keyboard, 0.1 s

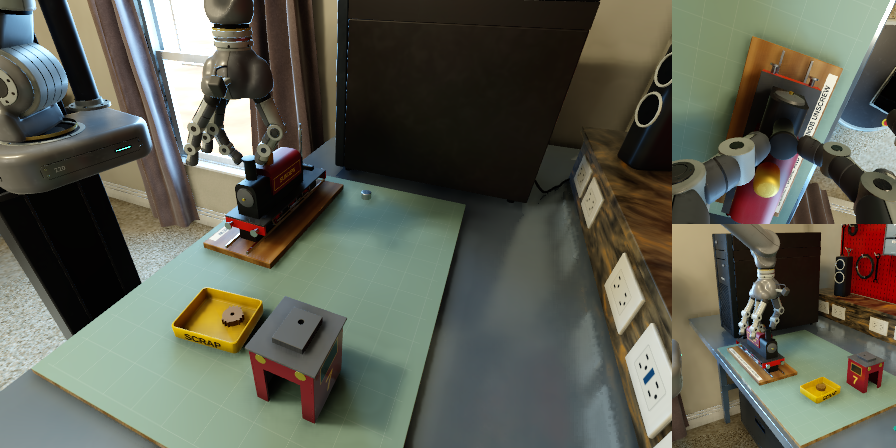R -158 253 615, 0 100 0, -99 0 14, 22, tips 0 -24 175, 30 95 176, 0 21 178, -30 95 176. Base. Camera 456, 1 55 83, 100 -2 0

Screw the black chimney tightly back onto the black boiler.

> q1 x14 thumb 0 -3 1 middle 0 4 1
